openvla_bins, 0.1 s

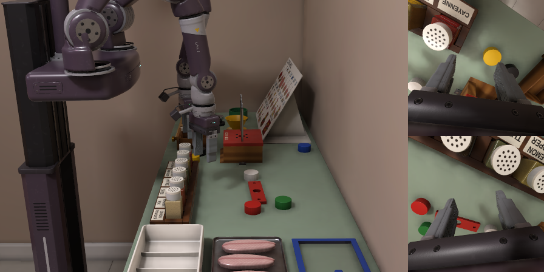R 2 54 1526, 2 95 30, -53 -24 81, 64. L -50 -14 1749, 2 95 30, -25 -29 92, 64. Base. Camera 649, -3 -95 -31

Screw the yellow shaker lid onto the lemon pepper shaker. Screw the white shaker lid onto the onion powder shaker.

143 130 141 128 102 119 173 130 135 141 128 118 125 173 128 128 128
